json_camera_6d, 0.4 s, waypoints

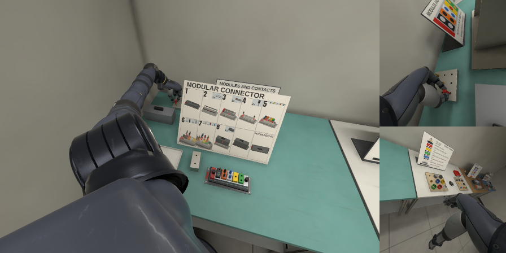R 495 357 99, 0 66 75, 85 -39 34, 96, tips 15 -12 123, 21 106 124, 4 106 125, -13 107 122, -28 104 102. L -80 -150 918, 0 66 75, -94 27 -23, 0, tips 15 -35 124, 16 -56 126, 7 -44 67, -10 -41 59, -21 -40 54. Base. Head 59 49. Camera 646, 0 -66 -75
{"right": {"position": [0.495, 0.357, 0.099], "rotation": [-0.519, -0.644, 0.563, 0.855, -0.391, 0.341], "gripper": 0.096, "thumb": [0.015, -0.012, 0.123], "index": [0.021, 0.106, 0.124], "middle": [0.004, 0.106, 0.125], "ring": [-0.013, 0.107, 0.122], "little": [-0.028, 0.104, 0.102]}, "left": {"position": [-0.080, -0.150, 0.918], "rotation": [0.355, 0.704, -0.616, -0.935, 0.266, -0.234], "gripper": 0.000, "thumb": [0.015, -0.035, 0.124], "index": [0.016, -0.056, 0.126], "middle": [0.007, -0.044, 0.067], "ring": [-0.010, -0.041, 0.059], "little": [-0.021, -0.040, 0.054]}, "base": [0.000, 0.000, 0.000], "head": [1.025, 0.852]}

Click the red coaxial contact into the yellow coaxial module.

{"right": {"position": [0.495, 0.357, 0.099], "rotation": [-0.519, -0.644, 0.563, 0.855, -0.391, 0.341], "gripper": 0.096, "thumb": [0.015, -0.012, 0.123], "index": [0.021, 0.106, 0.124], "middle": [0.004, 0.106, 0.125], "ring": [-0.013, 0.107, 0.122], "little": [-0.028, 0.104, 0.102]}, "left": {"position": [-0.080, -0.152, 0.909], "rotation": [0.335, 0.706, -0.625, -0.942, 0.251, -0.222], "gripper": 0.000, "thumb": [0.015, -0.040, 0.123], "index": [0.017, -0.051, 0.125], "middle": [0.007, -0.043, 0.067], "ring": [-0.010, -0.041, 0.059], "little": [-0.021, -0.040, 0.054]}, "base": [0.000, 0.000, 0.000], "head": [1.024, 0.852]}
